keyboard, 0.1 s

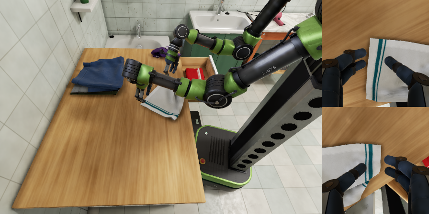R 77 652 786, -1 100 0, 58 1 82, 32, tips 0 -25 146, 12 24 146, -12 24 146. L -64 652 588, 0 100 0, 51 0 86, 32, tips 0 25 145, 12 -24 146, -12 -24 147. Base. Camera 1564, 3 78 62, 100 -3 0

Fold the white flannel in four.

R> f4 x1 L> f4
